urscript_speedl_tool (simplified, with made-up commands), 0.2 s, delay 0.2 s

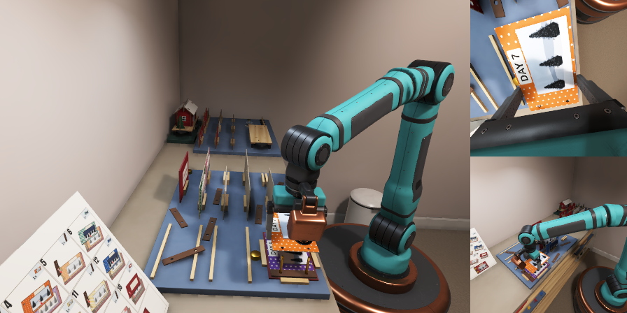R 160 438 583, 0 100 0, 100 0 0, 104. Base. Camera 532, 2 38 92, 100 -5 0

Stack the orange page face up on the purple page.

speedl(in_tool([-0.011, 0.001, 0.025, 0.00, 0.00, 0.00]), a=5)
rq_move(27)
set_base([0.000, 0.000, 0.00])
